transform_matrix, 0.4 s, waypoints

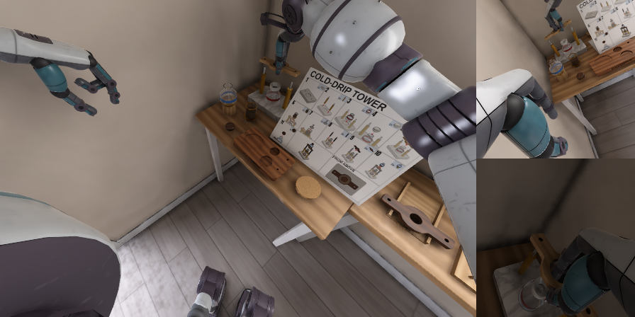R 922 108 209, -1 1 -100, 99 16 -1, 13, tips 22 42 153, 29 74 154, 7 76 154. L 420 479 293, 0 0 -100, -94 35 0, 22, tips 21 -29 154, 22 -87 155, 9 -55 93. Base. Camera 220 25 556, 52 19 -83, 35 -94 0
right matrix: -0.163 0.987 -0.011 0.922 0.987 0.163 0.009 0.108 0.010 -0.009 -1.000 0.209; gripper: 0.013; thumb: 0.022 0.042 0.153; index: 0.029 0.074 0.154; middle: 0.007 0.076 0.154
left matrix: -0.349 -0.937 0.001 0.420 -0.937 0.349 0.002 0.479 -0.003 -0.001 -1.000 0.293; gripper: 0.022; thumb: 0.021 -0.029 0.154; index: 0.022 -0.087 0.155; middle: 0.009 -0.055 0.093
base: 0.000 0.000 0.000

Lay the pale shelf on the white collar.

right matrix: -0.163 0.987 -0.007 0.922 0.987 0.163 0.012 0.107 0.013 -0.005 -1.000 0.196; gripper: 0.000; thumb: 0.024 0.064 0.145; index: 0.029 0.059 0.149; middle: 0.007 0.065 0.150
left matrix: -0.349 -0.937 0.002 0.419 -0.937 0.349 0.002 0.479 -0.003 -0.001 -1.000 0.293; gripper: 0.021; thumb: 0.022 -0.029 0.154; index: 0.023 -0.086 0.155
